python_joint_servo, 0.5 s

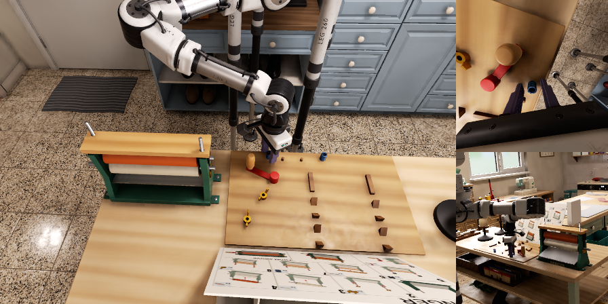R joints 44 91 -112 136 75 -74 136, 531 119 27, 1 0 -100, -66 -75 0, 34. Torso joints 662. Base. Camera 1031 214 707, -55 -25 -80, -38 92 -2
arm.servo_j([0.763, 1.596, -1.949, 2.380, 1.302, -1.299, 2.374])
arm.gripper.move(0.034)
torso.move(0.662)
base.move(0.000, 0.000, 0.000)

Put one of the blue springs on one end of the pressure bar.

arm.servo_j([0.762, 1.597, -1.948, 2.380, 1.304, -1.299, 2.365])
arm.gripper.move(0.009)
